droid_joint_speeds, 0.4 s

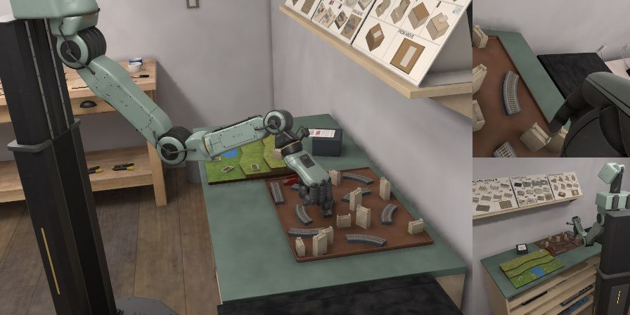R joints 0 36 77 -20 -82 32, 788 -57 115, -1 0 -100, 82 -57 -1, 30, tips 19 22 149, 20 90 150, 8 52 89, -14 49 80. Torso joints 705. Base. Camera 982 -1353 876, -28 86 -42, 96 28 -6

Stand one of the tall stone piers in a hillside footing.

[0.25, 0.17, -0.40, 0.08, 0.29, -0.08, 0.74, 0.000, 0.000, 0.000, 0.000, 0.000, 0.000, 0.000, 0.000, 0.000, 0.000, 0.000, 0.000, 0.000, 0.000, 0.000, 0.000]
